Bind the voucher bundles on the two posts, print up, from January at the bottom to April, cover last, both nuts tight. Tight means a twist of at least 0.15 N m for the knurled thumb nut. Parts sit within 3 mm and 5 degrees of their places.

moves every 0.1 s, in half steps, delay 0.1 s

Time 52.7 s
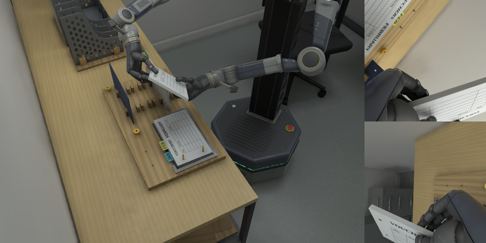C549 R468694469581511442452569446004t515536624i521555625m503554625r488553622l472551609e473682586 L487712477430432478554429545013t515468625i521439626m504443626r487444622l472441610e607702491

Lt500494500i500507500m500505500r500505499l500506500
Lt500498500i500507500m500506500r500501499
Li500507499m500501499
Lt501491497i500504498m500502498r501502499l500504499
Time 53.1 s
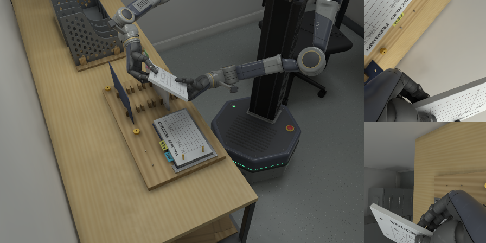C549 R468694469581510442452569446004t515536624i521555625m503554625r487553621l472551609e473682586 L487712477430432478554429545007t515468625i521446626m504446626r487446622l472446610e607702491

Lt502483495i499504498m500503498
Lt502479493i499507497m500505498l500502500
Rt501517494i499492497m501497500 Li499509496r500502499l501501500
Rt500506498i500497499m500499500r500499500 Li499510496m501507497
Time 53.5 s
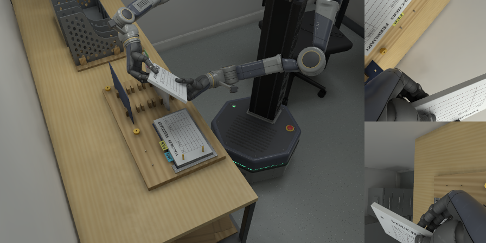C549 R468694469581511442452569446004t515536624i521555625m504554625r487553621l472551609e473682586 L487712477430432478554429545004t515465625i521446626m504446626r487447622l472448610e607702491

R501496502t500499500i500501500m500501500r500501500l500501500 Ll501502499
Rt500498500i500502500m500502499r500503500l500503500
Rt500497500i500503500m500504500r500504500l500504500
R501496502t500497500i500504500m500504500r500505500l500505500
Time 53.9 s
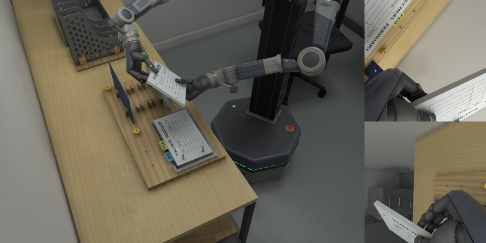C549 R468694469581510442452569446010t515533624i521558626m504557625r487555621l472553609e473682585 L487712477430433478554429545004t516464625i520445626m504447625r487448621l473450609e607702491

R497494504501500502500t500494499i500510499m500509500r500509500l500514500 L506498499
R484486508t500495500i500510499m500508500r500509500l500512500 L520508495
R470480516502500504500t500497500i500507499r500508500l500509500 L533518491504498498500
R471484533502500514500i500501500l500504500 L533524491513492494500
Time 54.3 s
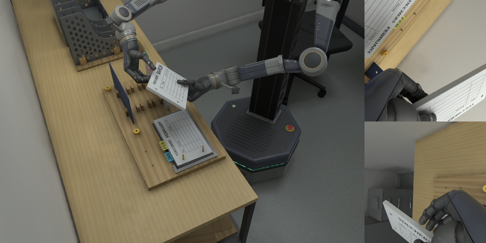C549 R464691471581512442451569446025t515527624i521569625m504566625r487565621l472566609e472680585 L491715476429433477553428544004t516465625i520445626m505447625r487448621l473450609e611704491

R481492549506502526500i500498500 L523526493519484489500t499481494i500511496m500505498
R494502554507502534500 L512522497522480485500
R505512553508502536500l500501500e495492555 L504520500524480485500
R512516550508500536500e498490556 L500518500525480486500
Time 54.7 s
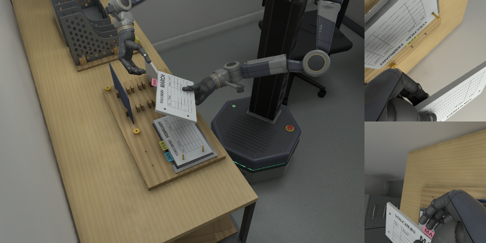C549 R461693482575533442436558450024t515527624i521567625m504566625r487567621l472568609e470678597 L493721474427446457540416537004t516465625i521445626m504447626r487449621l473450609e612708495

R514516549508500536500e499490554 L501518497525480486500
R514516549508502536500 L501518497525480486500
R514516549508502536500 L501518497524480485500
R514516549508500536500 L501518497524480485500t498481493
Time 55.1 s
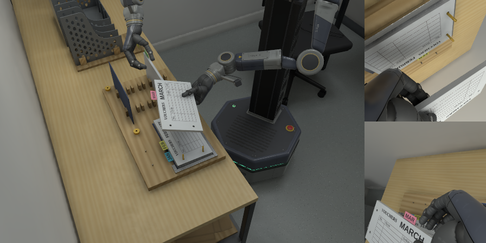C549 R462698492562555444421541454024t515527624i521567625m504566625r487567621l473569609e470676609 L493727472431464438525407526004t516465625i521445626m504447626r487449621l473450609e607708498

R514516549510500535500 L501518497524480485500
R514516549508502536500e509486547 L500518496526480486500
R514516549508502536500 L500520496525480486500
R514518549508500536500 L499526498521484488500
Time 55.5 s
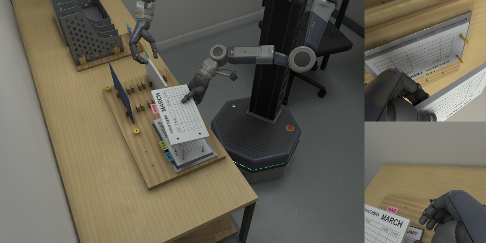C549 R464702503543573447412521457024t515527624i521567625m504566625r487567621l473569609e473674620 L493732471438485423511401510004t516465625i521445626m504447626r487449621l473450609e599706500

R514520549510500535500 L500534500515488491500
R516520548510502535500 L502536499508494494500
R516522548508502536500t500501500i500498500m500499500r500499500l500499500 L504534498
R513542542506500532500t501506499i500499500e529526533 L504522498
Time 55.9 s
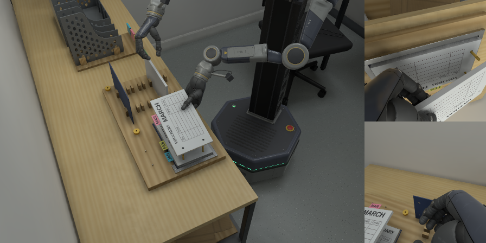C549 R465708514521585451409499458024t515527624i521566625m504566625r487567621l473569609e477676629 L493741470442495418506400502004t516465625i521445626m504447626r487449621l473450609e595705502

R509560533507500523500t500501500r500499500e532536525 L503506501
R507562519504500514500t501506499i500498500m500498500e526538514 Lt497481493
R505552506t500498500i500500501m501500500e520532504
R503530501e509518500
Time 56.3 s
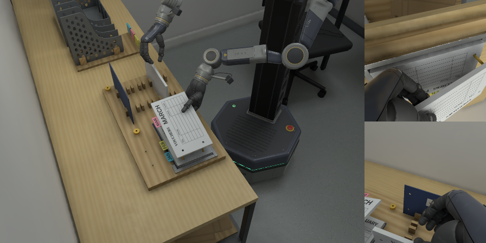C549 R466721519512588453410490458018t516532624i521565625m504564625r487566621l473568609e483684633 L493742471442495419506400502004t515465625i521445626m504447626r487449621l473450609e595705502

R503508501m500501500e502504499
Rt500499501e499500498
hold
hold
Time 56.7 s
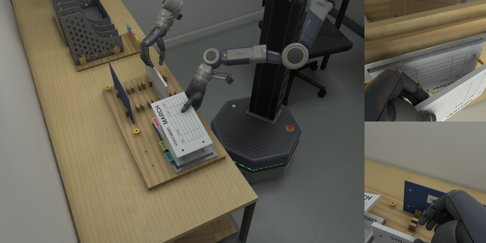C549 R466722519512588454410490458022t515528625i521566626m504565625r487566621l473568609e484684633 L493742470442495419506400502004t515465625i521445626m504447626r487449621l473450609e595705502

L503498501500498500500
R503506501 L503502501499500498500
R501520502 L503508501500502496500
R501532502 L504514500499502494500
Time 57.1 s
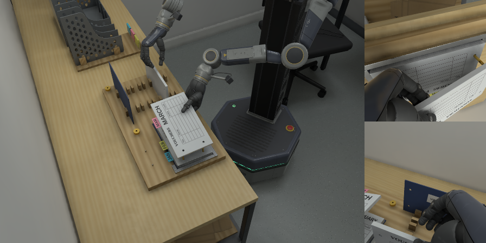C549 R466724519512588454410490458022t515529625i521566626m504565625r487566621l473568609e484686633 L493743470442496419504400502004t515465625i521445626m504447626r487449621l473450609e595705502

R503540501 L502514499
R503540501499500503500t500506499i500493499m500495500r500495500l500495500e513522499 L502514499
R501538502e511518499 L502512499
R501526502t500505500i500494500m500495500r500495500l500495500 L503514501502500499500
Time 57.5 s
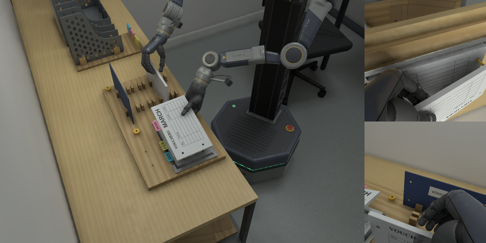C549 R466733519511588453410489458013t515533624i521560625m504562625r487562621l473564609e487690633 L493746470441497419502400502004t515465625i521445626m504447626r487448621l473450609e594705503

R503510501t500503500i500496500m500495500r500495500l500495500 L504516500504500498500
R503500501500500500500t500503500i500496500m500495500r500495500l500495500 L504512500
Rt500504500i500495500m500495500r500495500l500495500
Rt500499500i500499500m500495500r500495500l500495500
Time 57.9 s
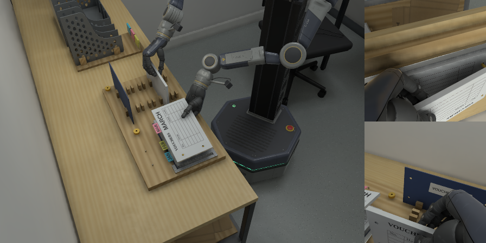C549 R465734519511588453410489458007t515535625i521557626m504556626r487556622l473558609e488691633 L493749470441499419502400500004t515464625i521445626m504446626r487448621l473450609e594706503

Rt500504499i500497499m500499500r500494500l500494500
Rt501514495i500494497m500498498r500496500l500496500
Rt502523491i499490496m500497497r501497499
Rt502524490i499490496m501496497r501496498
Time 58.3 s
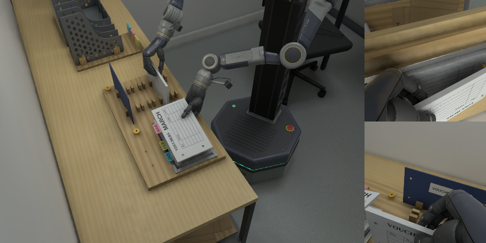C549 R465734519511588453410489458004t516536624i521555625m504555625r487554622l472554610e488691633 L493749470441499419501400500004t515464625i521445626m504446626r487448621l473450609e594706503

Rt502523491i499489496m501495498l501498499
R504494500 L504498500502500499500t498486495i500508497m500505498
R504476500 L504496500507500497500t499495498i500503499m500502499
R504454500 L503494501512500492500t500501500i500499500m500499500r500499500l500499500
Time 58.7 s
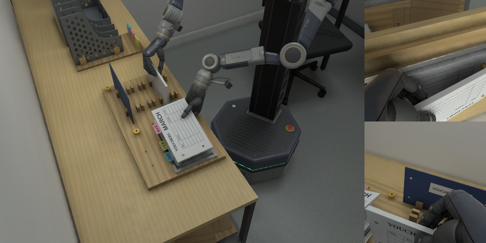C549 R465733519511588454410489458004t516536624i521555625m504555625r487554622l472554609e487690633 L493749470441502419500400498005t515465625i521445626m504446626r487448621l473450609e594705503

R504434498 L500494509518500487500t500502500i500497500m500498500r500498500l500498500
R505422496e468458493 L498496519525500482500t500503500i500496500m500497500r500496500l500496500
R507406492e460448485 L490498531526500481500t500504500i500496500m500496500r500496500l499496500
R510400489e459446479 L485502540525500482500i500494499m500492499r500491500l500486501
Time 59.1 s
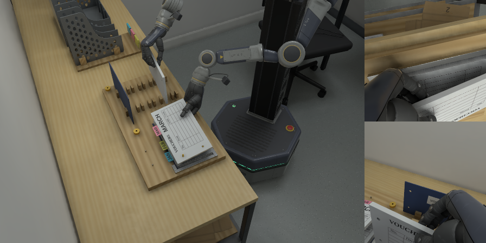C549 R466717517511588453410489458004t516537624i521556626m505555625r488553622l473552609e481682632 L492750474443522421488403481012t515469625i521441626m504443626r487444621l473446609e589702503

R509414487e465454477 L484502545520502486500t500501499m500494499r500493500l500487500
R508438489e475466481 L484500545515500491500i500498500l501490499
R506466495e488482488 L485500544512500492500r500499500l501494499
Re496492495 L486496546508500494500l499500500
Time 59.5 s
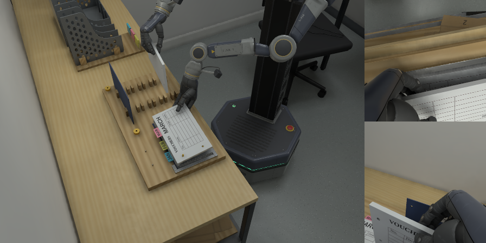C549 R467703515511588453410489458004t516537624i521556626m505555625r488553622l473552609e476674628 L487751483445537425479407470018t515470624i521437626m504436625r487436621l473432609e582698507

L491496546505500496500m500501500l499502501
L492492545504500498500l499503500
L506482546504500498500i500501499l500502500
R503496501t500521491i499487495 L518468544i500502499
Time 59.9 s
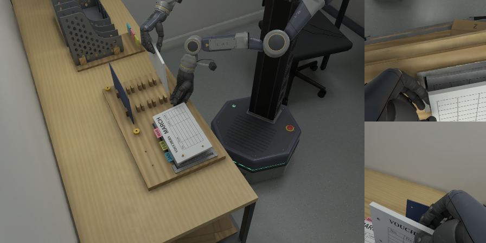C549 R467703515511588453410489458004t516537624i521556626m505555625r488552622l473552609e476674628 L486749494446541426477409466018t515470624i521437626m504437625r487436621l472434609e578697510

L527464534502500499500
L529468524
L518480511
R503498501 L508492503i500499500
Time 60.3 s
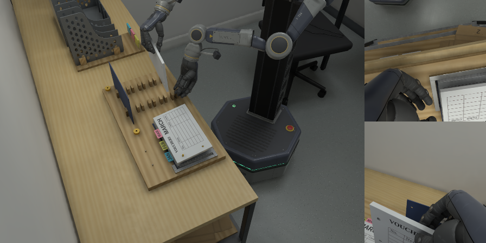C549 R467703515511588453410489458003t516537624i520556626m504555625r488552622l473552609e476674628 L490743499446542427477409465017t515470624i521438625m504437625r487436621l472434609e581699509

hold
hold
L507492486499500498500
L512486468497500495500
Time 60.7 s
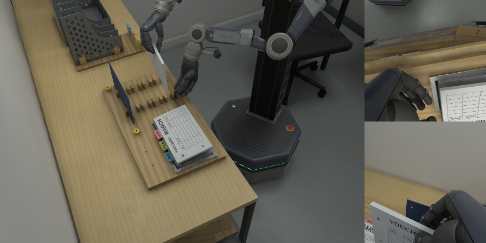C549 R467703515511588453410489458003t516537624i520556626m504555625r488552622l473552609e476674628 L491743498446542427476409466018t515470624i521437625m504437625r487436621l472434609e581698508

L519488441496502491500
L526496417494502487500
L529498405493502485500
L530498404493502485500
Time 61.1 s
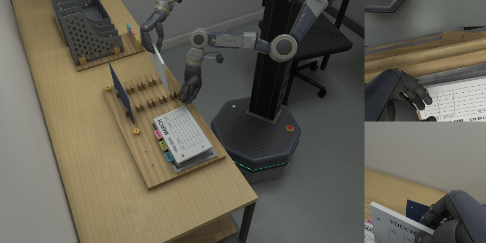C549 R467703515511588453410489458003t516537624i520556626m504555625r488552622l473552609e476674628 L495742482449544426467410470018t515470624i521437625m504437625r487436621l472434609e584697502

L530498404491502486500
L529498405491502486500
L529498405493502485500
Rt499521492r501496498 L529500411494502487500
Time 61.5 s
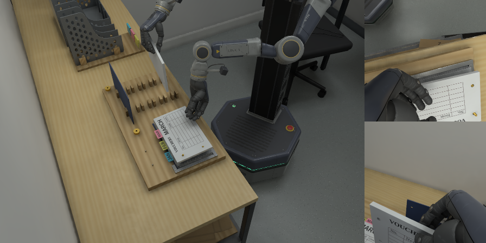C549 R467703515511588453410489458003t516537624i520556626m505555625r488552622l473552609e476674628 L501742460453545424457413475018t515470624i521437625m504437625r487436621l472434609e587694496

L523504432496502491500
L515508456497500493500
L509504481
hold
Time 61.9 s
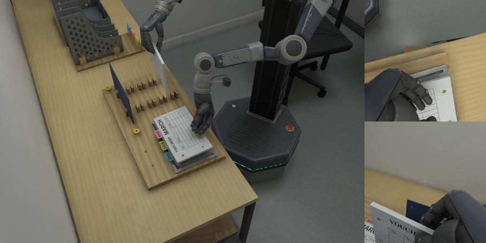C549 R467703515511588453410489458004t516537624i520556626m505555625r488552622l473552609e476674628 L505743449455546423452415477018t515470624i521437625m504437625r487436621l472434609e587692494

hold
hold
L503500501
L503504501
L503508501
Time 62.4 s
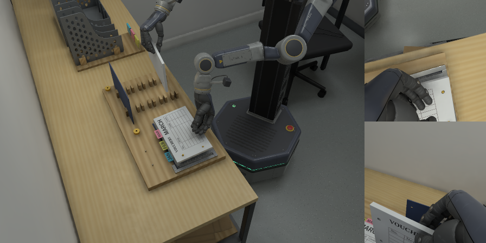C549 R467703515511588453410489458004t516537624i520556626m505555625r488552622l473552609e476674628 L505743450455546423452415477018t515470624i521437625m504437625r487436621l472434609e587692495

Rm500497498r500497498 L503510501
L503508501
L503508501
L503510501
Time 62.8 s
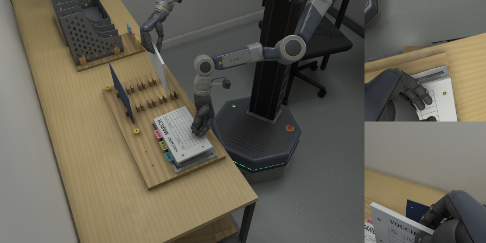C549 R467703515511588453410489458004t516537624i520556626m504555625r488552621l473552609e476674628 L505746450455546423452415478018t515470624i521437625m504437625r487436621l472434609e587692495

L504510500
L504508500500502500500
L504510500
L503514501
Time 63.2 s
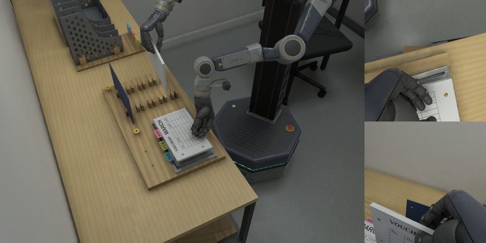C549 R467703515511588453410489458004t516537624i520556626m504555625r487553621l473552609e476674628 L505747450454546424452415478017t515470624i521437625m504439625r487438621l472434609e587693496

L502498499m500496501r500497501
hold
Lm500495501r500496502
L505500502m500496501
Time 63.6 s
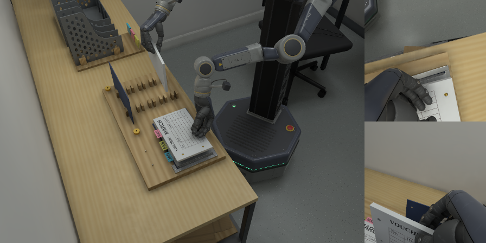C549 R467703515511588453410489458004t516537624i520556626m504555625r487553621l473552609e476674628 L504747450454546424452415478017t515470624i521437625m504439625r488437621l472434609e586692496

hold
hold
Lm499496502
L504502505
L503502505r500499500
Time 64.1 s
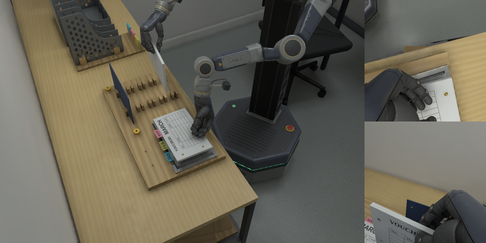C549 R467703515511588453410489458004t516537624i520556626m504555625r487553621l473552609e476674628 L505747450454546424452415478017t515470624i521437625m504437625r488436622l472434609e586693496

L502502508
hold
Rt499521491i500486494m500497499r500498499 Lm500496501r499499499
hold
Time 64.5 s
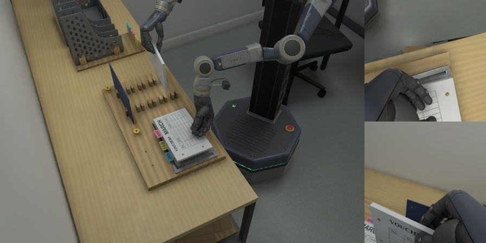C549 R467703515511588453410489458004t515537624i520556626m504555625r487553621l473552609e476674628 L504747450455546423452415478017t515470624i521437625m504437626r488436622l472434609e586693496

hold
L503504501
Ri499488495r501497499 L500506500
L497508499501500502500
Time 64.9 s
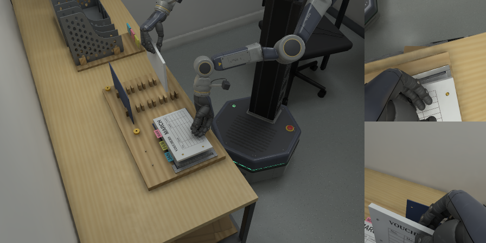C549 R467703515511588453410489458004t515537624i521556625m504555625r487553621l473552609e476674628 L504747450455546424452415478017t515470624i521437625m504438625r487437621l472434609e586692496

L496512497r500498501
L496514495
L504500500r500497502
Lm499493502r500496502
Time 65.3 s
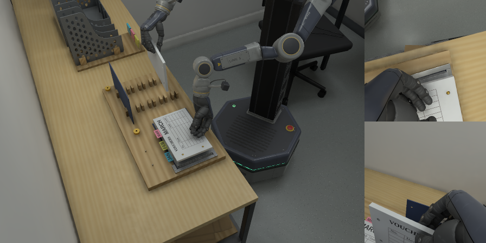C549 R467703516511588453410489458004t515537624i521556625m504555625r488553622l473552609e476674628 L504747450454546424452415477017t515470624i521437625m504439625r488437621l472434609e585692496

Lm499494501r500497501
Lm499494501
hold
hold
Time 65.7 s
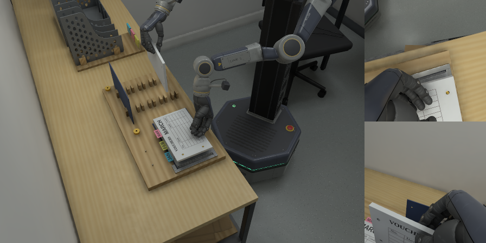C549 R467703515511588453410489458004t515537624i521556625m504555625r488553622l473552609e476674628 L504747450454546424453415478018t515470624i521437625m504437625r488436622l472434609e586692496

L506504499
L507504497
L508504494m500494502r500499500
L508504494
L507506497
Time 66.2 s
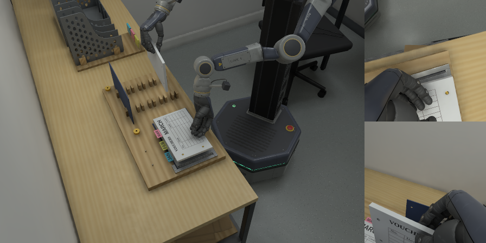C549 R467703516511588453410489458004t515537624i521556625m504555625r488553622l473552609e476674628 L504747450454546424453415478017t515470624i521437625m504437625r488436622l472434609e586693496

L506506499
L504504505
L503504505r500499500
L503504505m500494502
Lm500494502r499500500
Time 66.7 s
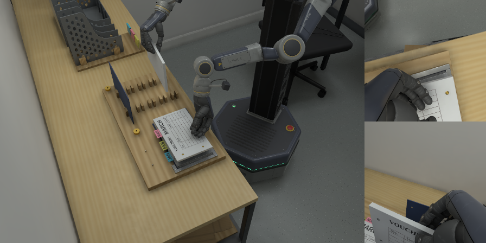C549 R467703515511588453410489458004t515537624i521556625m504555625r488553622l473552609e476674628 L504747450454546424453415478017t515470624i521437625m504437625r488436622l472434609e586693496

hold
hold
L504506503
L503510501
L500512500r500499500
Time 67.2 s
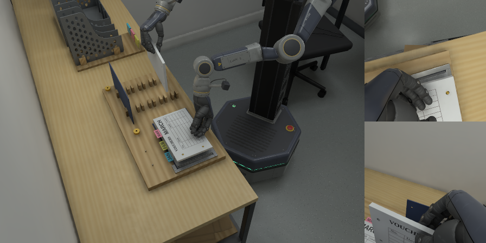C549 R467703515511588453410489458004t515537624i521556625m504555625r488553622l473552609e476674628 L504747450454545424452415478017t515470624i521437625m505438625r487438621l472434609e586692496

L496516497
L503500501r500497501
Lm500502499r501500500
Lm500505498
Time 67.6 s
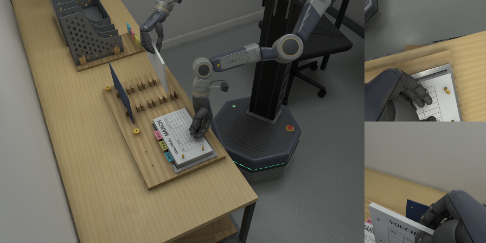C549 R467703515511588453410489458004t515537624i521556625m504555625r488553622l473552609e476674628 L503748450454546424452415478020t515470624i521437625m504432627r487436622l472434609e586692496

Lr500501500
hold
hold
L501502502
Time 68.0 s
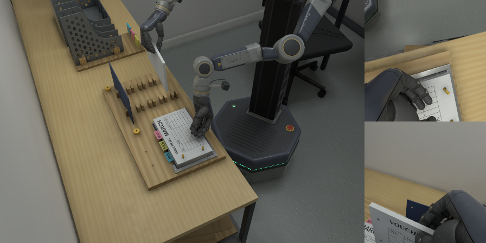C549 R467703515511588453410489458004t515537624i521556625m504555625r488553622l473552609e476674628 L504748450454546424452415478018t515470624i521437625m504437625r487437622l472434609e586693496

L500500500
L503498501
Rt499520492i499487495m500498499l501499500 L508496503500500500500
L511498504
